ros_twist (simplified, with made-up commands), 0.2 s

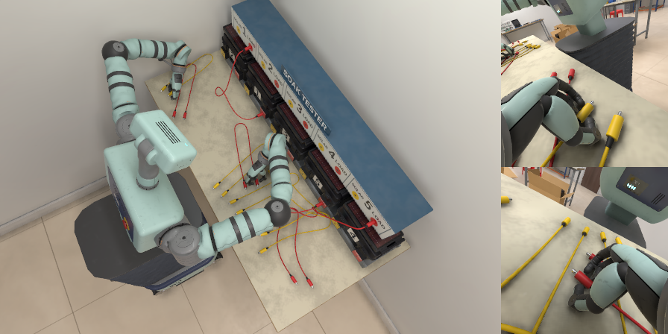R 470 -92 -2, -5 -34 -94, -99 14 0, 12, tips 14 22 90, 14 57 91, 5 36 62. L 335 468 -2, -47 9 -88, 20 98 0, 13, tips 14 -21 90, 14 -58 91, 6 -36 62. Base. Camera 207 -456 1265, 20 32 -93, 87 -49 2

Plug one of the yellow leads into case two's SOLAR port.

right_twist: {linear: {x: 0.000, y: 0.000, z: 0.000}, angular: {x: 0.00, y: 0.00, z: 0.00}}
right_gripper: {position: 0.009}
right_thumb: {thumb_x: -0.001, thumb_y: 0.020, thumb_z: 0.000}
right_index: {index_x: 0.002, index_y: -0.022, index_z: -0.003}
right_middle: {middle_x: 0.000, middle_y: 0.000, middle_z: 0.000}
left_twist: {linear: {x: 0.000, y: 0.000, z: 0.000}, angular: {x: 0.00, y: 0.00, z: 0.00}}
left_gripper: {position: 0.011}
left_thumb: {thumb_x: 0.002, thumb_y: -0.016, thumb_z: 0.002}
left_index: {index_x: 0.002, index_y: 0.020, index_z: 0.001}
left_middle: {middle_x: 0.000, middle_y: 0.000, middle_z: 0.000}
cmd_vel: {linear: {x: 0.000, y: 0.000}, angular: {z: 0.00}}
